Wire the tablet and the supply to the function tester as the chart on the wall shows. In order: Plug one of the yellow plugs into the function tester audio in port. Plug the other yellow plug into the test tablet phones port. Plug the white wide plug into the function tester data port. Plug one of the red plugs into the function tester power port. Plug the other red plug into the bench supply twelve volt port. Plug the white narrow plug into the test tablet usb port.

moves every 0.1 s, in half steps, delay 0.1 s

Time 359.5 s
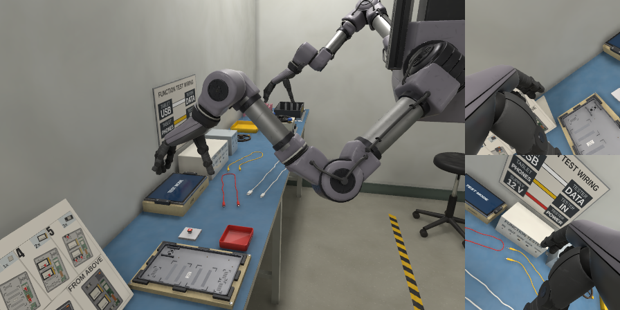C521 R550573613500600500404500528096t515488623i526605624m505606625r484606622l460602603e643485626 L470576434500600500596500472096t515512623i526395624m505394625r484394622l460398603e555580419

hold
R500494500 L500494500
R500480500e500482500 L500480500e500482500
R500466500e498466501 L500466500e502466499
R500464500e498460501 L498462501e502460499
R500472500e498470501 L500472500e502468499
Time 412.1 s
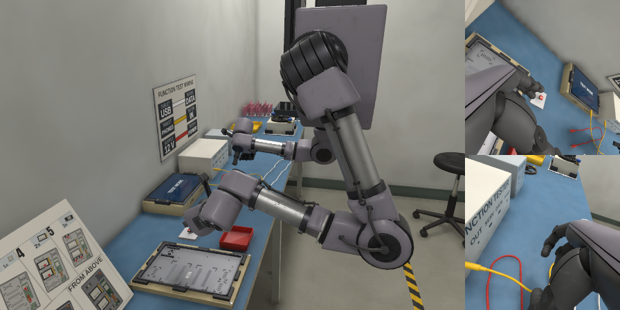C521 R504637589471596506542507591028t515517609i524576610m505543574r489540566l473538559e579601530 L479612453524523594582443493096t515512623i526395624m505394625r484394622l460398603e568593382

R520494465500444500500t500505500i500495500
R518494466498444501500i499496500
R517494464498444501500
R517496464500444500500t500501500
R517498464500444500500t500502500
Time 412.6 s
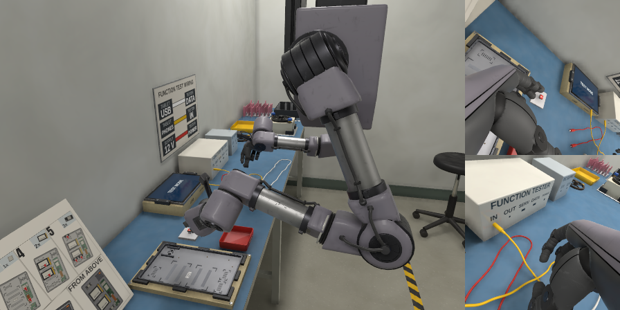C521 R509636579472596491491507599016t515524609i523567610m505543574r489540566l473538559e600596530 L479613453524523594582443493096t515512623i526395624m505394625r484394622l460398603e568593382

R518504466498446501500t500502499i500496499r500500499
R518510466497446499500t500500499i500500499r500499500
R516518467497448499500t500501500i500501500
R514524467498450501500r500500501
R514524470498456501500
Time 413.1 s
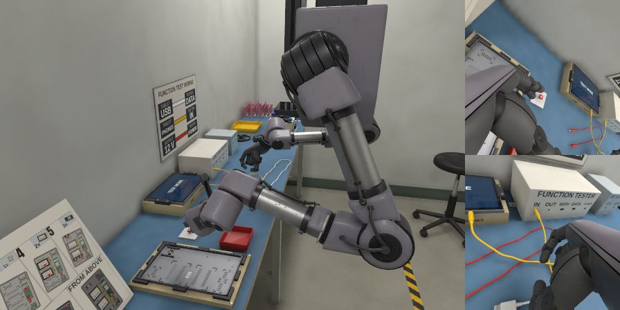C521 R514639569481596479444507583014t516526608i523566609m505543574r489540566l473538559e615586537 L479613453524523594582443493096t515512623i526395624m505394625r484394622l460398603e568593382

R511518478498466501500
R506512486498478501500
R503508494500486500500
R503504496
hold
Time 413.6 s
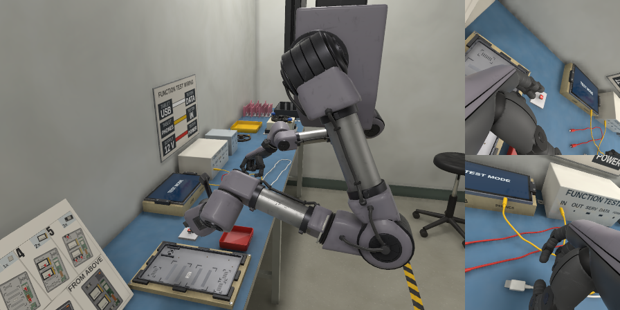C521 R516643564487596474426507567013t516526609i523566610m505543574r489540567l473538559e620582541 L479613453524523594582443493096t515512623i526395624m505394625r484394622l460398603e568593382

hold
hold
R494530492
R490556485500498500500
R490560481498496501500
R493550488
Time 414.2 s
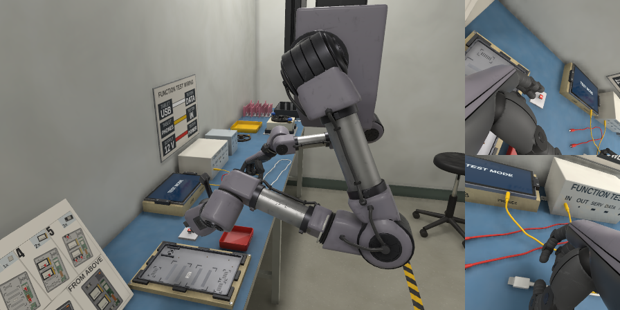C521 R515649563487596474425508566013t516526609i523566610m505543574r489540567l473538559e617586535 L479613453524523594582443493096t515512623i526395624m505394625r484394622l460398603e568593382

R498538496
R499526498
R502520499
R500518500
R500512500
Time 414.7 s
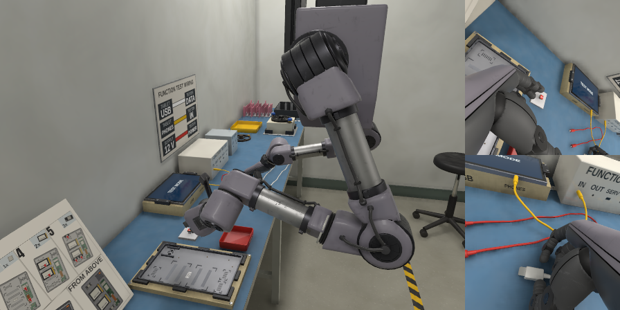C521 R514658561487595473425508565013t516526609i523566610m505543574r489540567l473538559e613590529 L479613453524523594582443493096t515512623i526395624m505394625r484394622l460398603e568593382

hold
Rt500502500i500499501
Rt500505500i500496501
hold
Ri500495500
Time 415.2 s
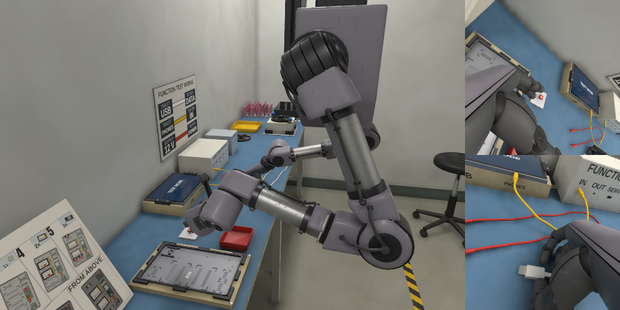C521 R514659561486595474425507565009t516529608i522564610m505543574r489540567l473538559e613590528 L479613453524523594582443493096t515512623i526395624m505394625r484394622l460398603e568593382

Rt500502500i500495500
Rt500502500i500495500
Rt500502500i500495500
Rt500502498i500496498r500500499
Rt501512494i499489493m500500497r500500497l500500498
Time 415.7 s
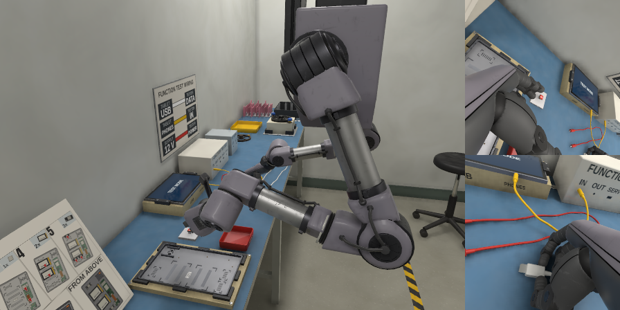C521 R514659561486595474425507565005t516531609i522559610m505543574r489540567l473538559e613590528 L479613453524523594582443493096t515512623i526395624m505394625r484394622l460398603e568593382

Rt503520489i499482487
Rt503521489i498481487m500500497r500500497l500500497
Rt504523488i499479486m500500497r500500497
Rm500500497r500500497l500500498
Rm500500497r500500497l500500498
